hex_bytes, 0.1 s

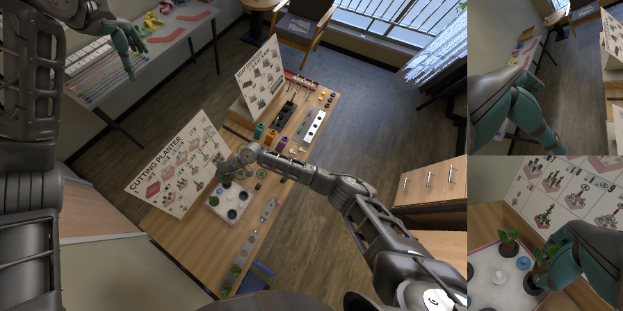R -38 753 203, -2 95 -30, -100 0 8, 26, tips 15 24 124, 24 64 125, 6 66 125, -10 43 56. L -270 294 421, 0 100 0, -1 0 -100, 96, tips 15 12 123, 21 -106 124, 4 -106 125, -13 -107 122. Base. Head -10 66. Camera 894, 0 91 41, 100 0 0

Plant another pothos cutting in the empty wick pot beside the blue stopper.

7FF80080D800800800E31800800800800800800800800800800800800800800800800800800000800800800800800800800800800800800800800800800800800
